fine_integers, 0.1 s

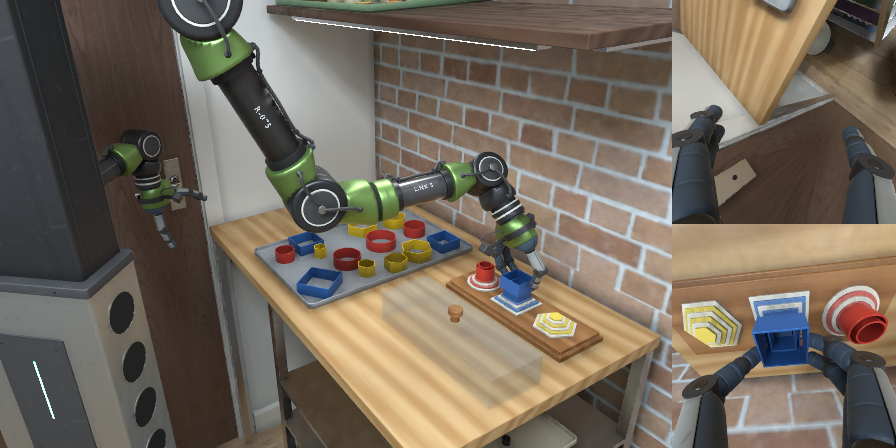R 318 -744 82, 18 -20 -96, 74 67 0, 45, tips 0 -31 145, 12 31 147, -12 31 147. L 457 78 100, 53 -27 -80, -76 27 -60, 126, tips 0 75 145, 12 -74 147, -12 -74 147. Base. Camera -713 -603 682, 88 21 -43, 21 -98 -4
31760,-74366,8169,11757,26378,-1552,4545,0,-3144,14518,1152,3095,14659,-1152,3127,14657,45734,7815,9957,-15471,22442,-7988,12610,0,7519,14543,1151,-7409,14653,-1152,-7409,14653,0,0,0

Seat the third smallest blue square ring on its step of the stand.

31752,-74381,6152,11749,26368,-1560,3058,0,-2318,14381,1151,2316,14488,-1151,2511,14569,45739,7801,9959,-15474,22442,-7997,12610,0,7519,14543,1151,-7410,14652,-1151,-7410,14652,-11,-26,0
